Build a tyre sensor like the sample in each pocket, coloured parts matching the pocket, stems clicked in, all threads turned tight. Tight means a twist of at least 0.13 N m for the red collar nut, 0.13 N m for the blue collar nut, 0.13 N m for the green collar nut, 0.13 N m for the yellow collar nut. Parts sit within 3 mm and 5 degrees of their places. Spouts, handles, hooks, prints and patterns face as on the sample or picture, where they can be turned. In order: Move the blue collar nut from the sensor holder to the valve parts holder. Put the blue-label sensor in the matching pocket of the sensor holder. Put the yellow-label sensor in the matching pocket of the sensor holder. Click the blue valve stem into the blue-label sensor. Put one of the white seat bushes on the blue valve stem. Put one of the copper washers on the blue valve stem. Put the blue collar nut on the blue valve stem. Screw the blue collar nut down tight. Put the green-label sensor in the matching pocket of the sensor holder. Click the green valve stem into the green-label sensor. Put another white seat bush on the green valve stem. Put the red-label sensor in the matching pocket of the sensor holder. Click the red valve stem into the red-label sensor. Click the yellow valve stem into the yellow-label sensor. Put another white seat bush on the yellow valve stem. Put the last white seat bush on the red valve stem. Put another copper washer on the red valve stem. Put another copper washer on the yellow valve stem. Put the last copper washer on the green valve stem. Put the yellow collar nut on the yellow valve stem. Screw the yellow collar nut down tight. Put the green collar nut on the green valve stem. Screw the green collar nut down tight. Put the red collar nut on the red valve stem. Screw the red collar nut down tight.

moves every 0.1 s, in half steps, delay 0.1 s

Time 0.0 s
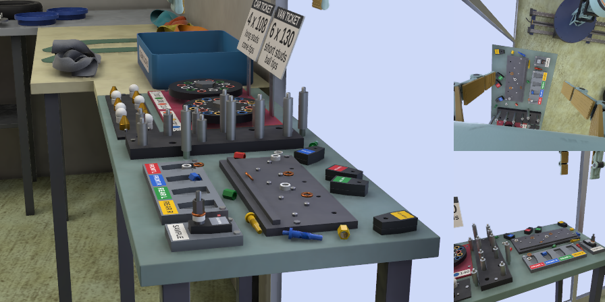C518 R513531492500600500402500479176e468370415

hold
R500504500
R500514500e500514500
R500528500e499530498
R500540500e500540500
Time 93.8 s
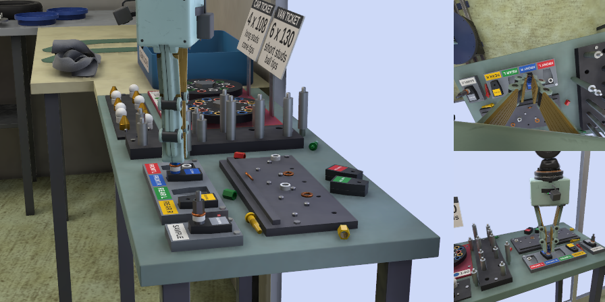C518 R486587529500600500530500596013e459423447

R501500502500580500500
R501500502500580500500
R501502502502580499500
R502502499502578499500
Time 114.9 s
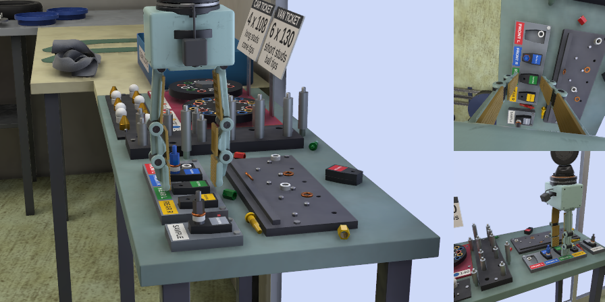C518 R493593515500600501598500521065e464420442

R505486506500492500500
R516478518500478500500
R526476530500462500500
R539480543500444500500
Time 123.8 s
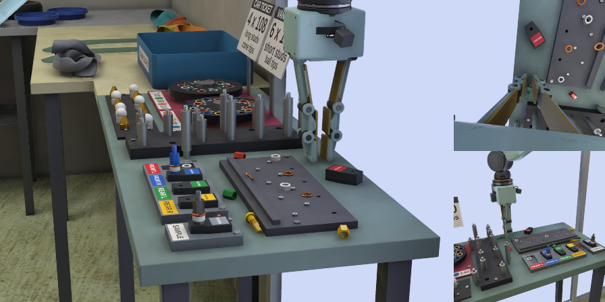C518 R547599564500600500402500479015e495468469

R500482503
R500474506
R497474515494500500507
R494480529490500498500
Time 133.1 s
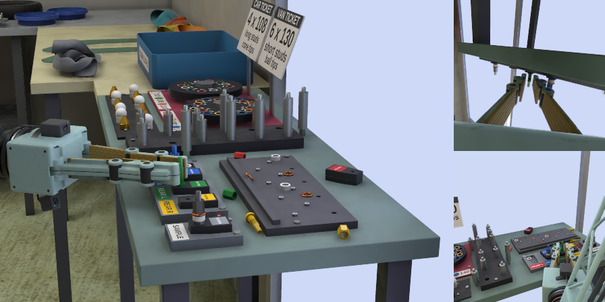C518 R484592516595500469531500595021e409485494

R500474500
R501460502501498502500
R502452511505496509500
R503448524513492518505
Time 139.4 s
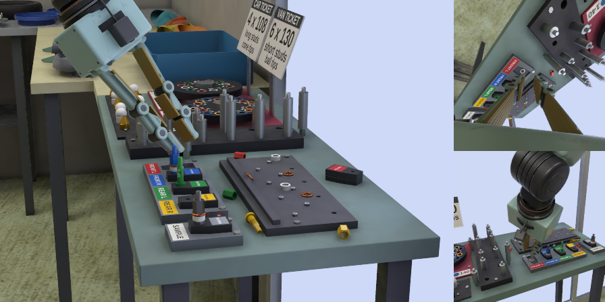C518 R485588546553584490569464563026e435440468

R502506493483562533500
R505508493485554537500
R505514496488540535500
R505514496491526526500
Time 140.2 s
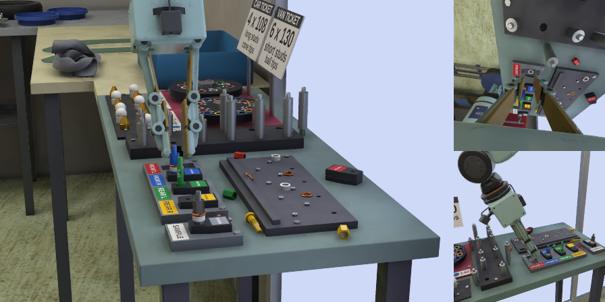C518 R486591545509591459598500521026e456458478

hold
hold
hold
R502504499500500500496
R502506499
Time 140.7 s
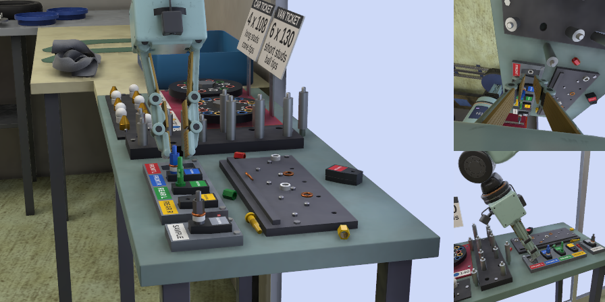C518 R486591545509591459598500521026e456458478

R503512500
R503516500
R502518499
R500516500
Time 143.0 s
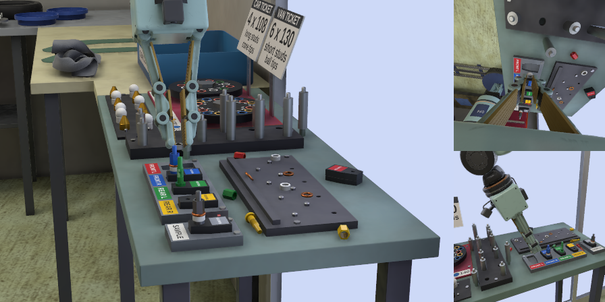C518 R487583541509591459598500521015e456451474

R507456425
R506474413
R506490410
R507504423
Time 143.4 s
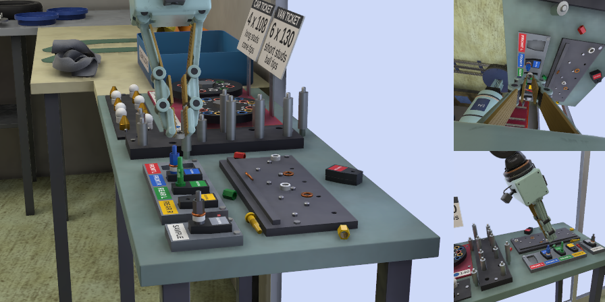C518 R488577523509591460598500521015e456436461

R506510442
R502512466
R501508483
hold
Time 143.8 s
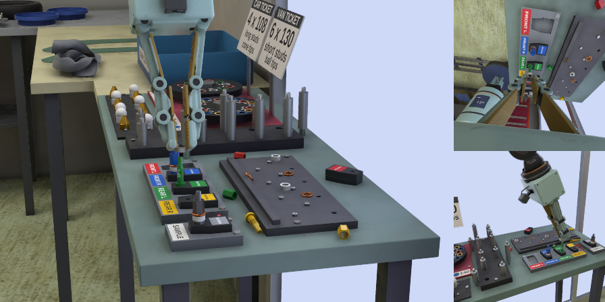C518 R489579514508591459598500521015e457432457

R500502500
hold
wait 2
R500502500
R499506498
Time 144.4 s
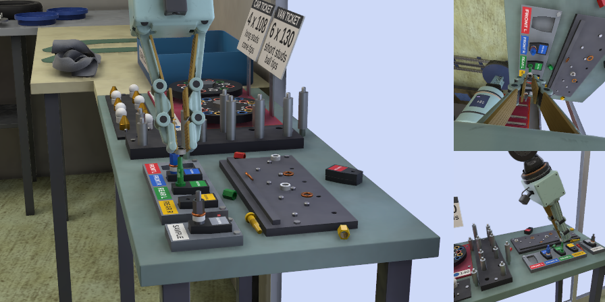C518 R489579514508591458598500521015e457432457

R499510498
R500512500
R501510502
R500510500
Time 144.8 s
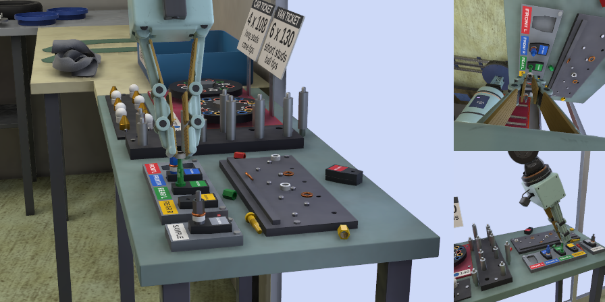C518 R489581514509590458598500521015e457433458

R500510500
R500512500
R500510500
R500510500
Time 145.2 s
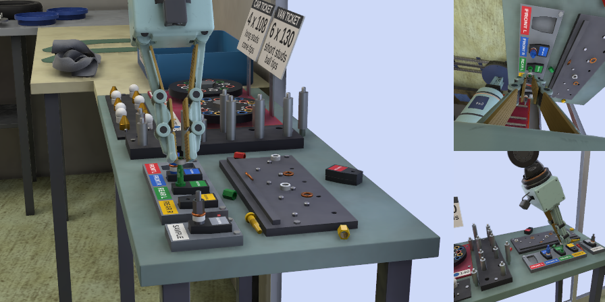C518 R489584514508590458598500521015e457434459

R500510500
R500512500
R500510500
R500510500
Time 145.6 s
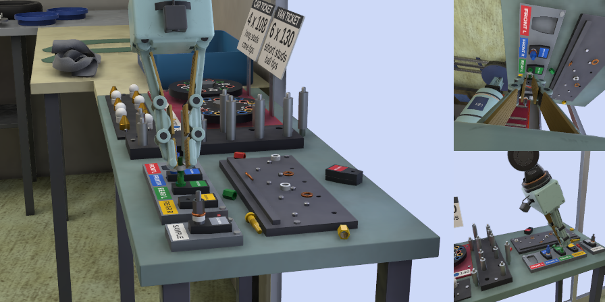C518 R489586514508590458598500521015e458435460

R500510500502500499500
R500510500
R500510500
R500510500
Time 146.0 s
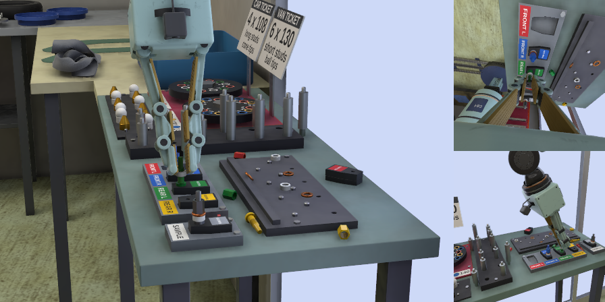C518 R489588514509591459598500521015e458436461

R500510500
R500510500
R500508500
hold
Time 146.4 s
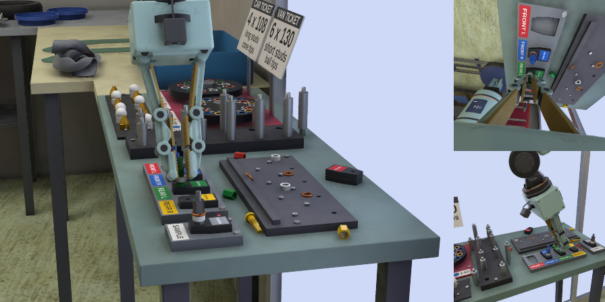C518 R489590514509591459598500521015e458437462

R498500501500500500512
hold
R500502500
hold
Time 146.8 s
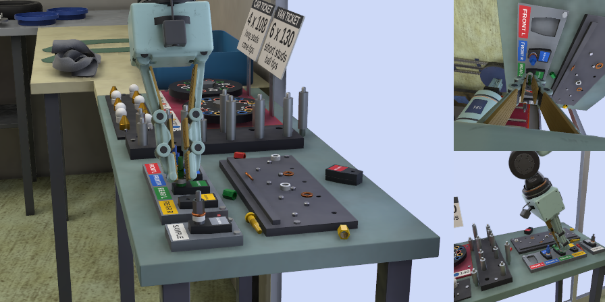C518 R489591514509591459598500521022e458437462

hold
hold
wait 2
R500490500
R500480500
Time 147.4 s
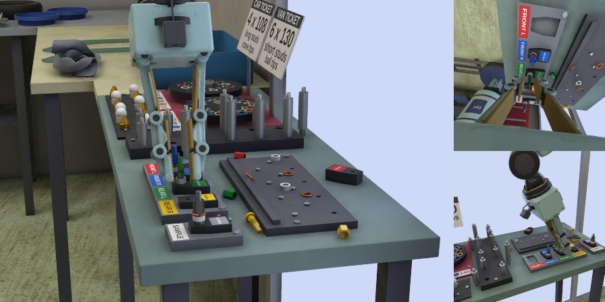C518 R489591514509591459598500521027e458437462

R500468500
R500458500
R502452499500498500500
R505454503501498502500
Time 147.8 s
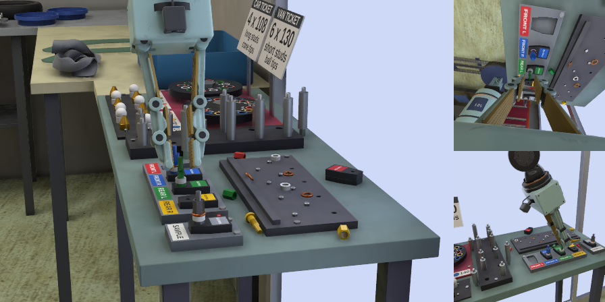C518 R489583514509591459598500521027e457433458

R518464508501494504500
R536476514504490507500
R559492523508484509500
R579502527512476511517
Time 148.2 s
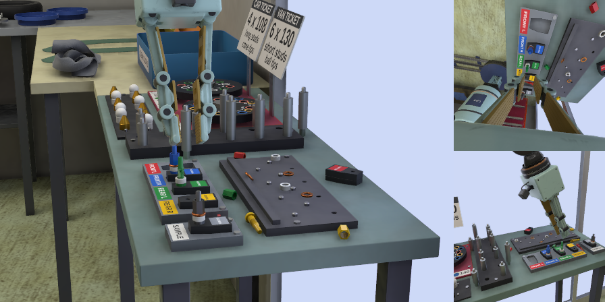C518 R495576516508592462596503527027e461431455

R590512533516472512500
R597518535519470513500
R601522537520470511500
R601526537519468510500
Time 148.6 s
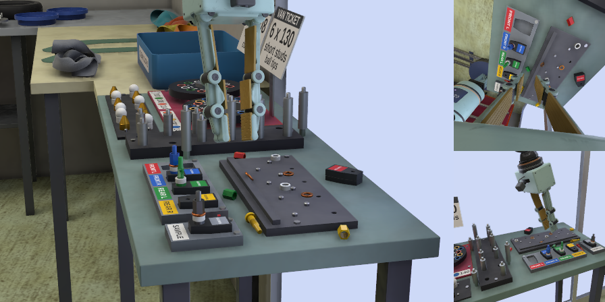C518 R512578523505596472589508545040e470433454

R599530538521468509500
R599532538522468507500
R597528535522468504500
R591530535521470503500
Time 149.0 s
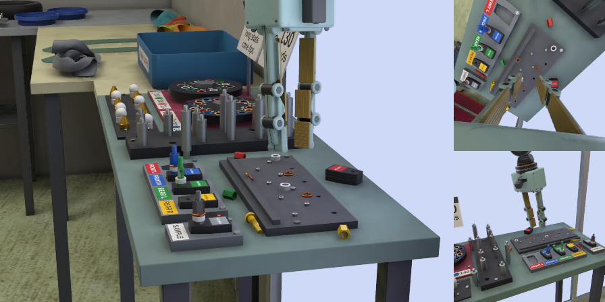C518 R537585532501599488573508568044e488441453

R575526528520476501500
R555522521516482500500
R532512512510490499500
R517510507506496498500
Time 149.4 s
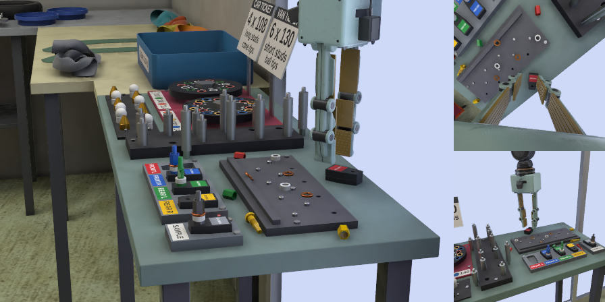C518 R551590537499600498560502580044e497447453

hold
hold
hold
hold
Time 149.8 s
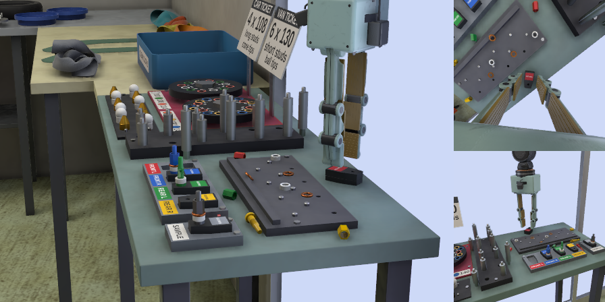C518 R552590538500600500560500580044e497446452

hold
R500504500
R500508500500498500500
R500514500
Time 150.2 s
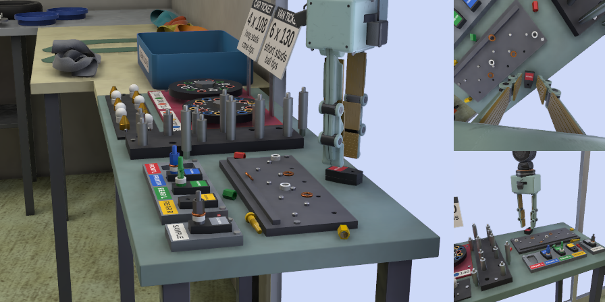C518 R552591538500600500560500580044e497446452

R499516498
R500518500
R500516500
R500512500
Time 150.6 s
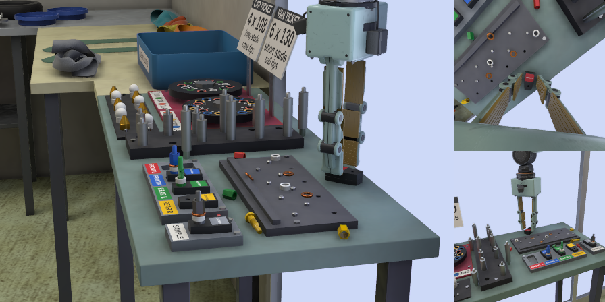C518 R552595538500600500559500581044e498448453

R500508500
hold
hold
R500500500500500500482
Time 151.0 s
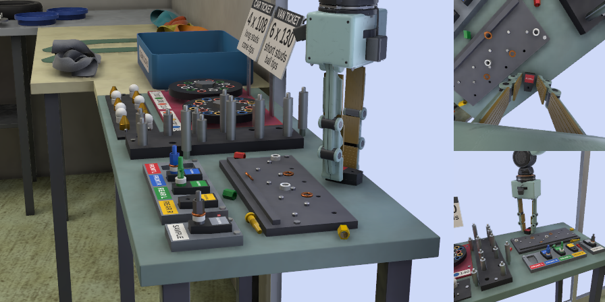C518 R552596538500600500559500581044e498449454

R500500500
hold
hold
hold
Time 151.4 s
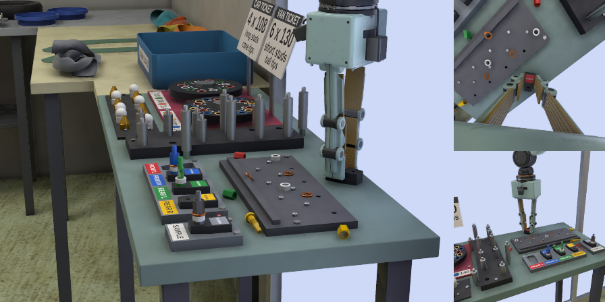C518 R552596538500600500559500581030e498449454

hold
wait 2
R497492500500496500500
R494484500500490500500
R484476500500476500500
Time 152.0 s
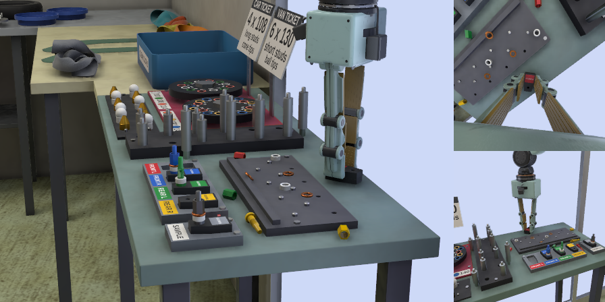C518 R552595538500600500556500583030e497448453

R474472501500458500500
R460472500499438498500
R452476499497422500500
R448486501498416501500
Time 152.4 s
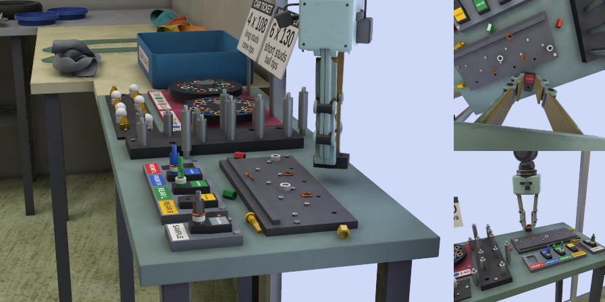C518 R545589538501600501522499598030e493443452

R449496499498416501500
R452500499498416501500
R453498501498416501500
R453500501498416501500
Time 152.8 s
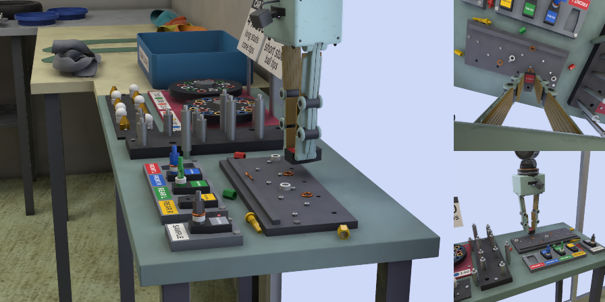C518 R534588538501600500458500591030e486438451

R453500501498416501500
R454500502498416501500
R454500505498414501500
R456500504498414501500
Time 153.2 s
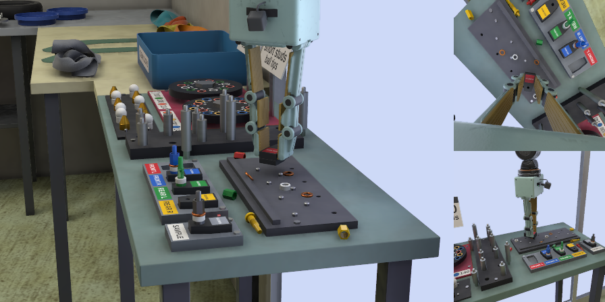C518 R522588538501600500407501538030e479435452

R456500504500416503500
R454500505500416503500
R456500507498416501500
R454500508500416500500
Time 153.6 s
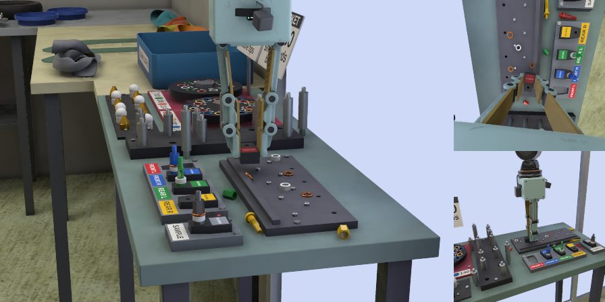C518 R514588539500600500402500481030e475434452

R454500508501416502500
R454498508501416502500
R454500511498416501500
R454500511498416501500
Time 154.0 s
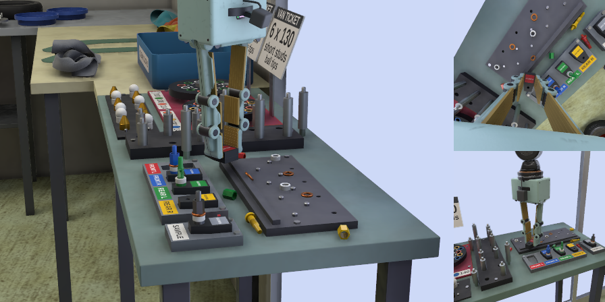C518 R502588541501600500440500420030e468432454

R452502512500416500500
R451502511501416502500
R455506510501422502500
R463512509500438503500
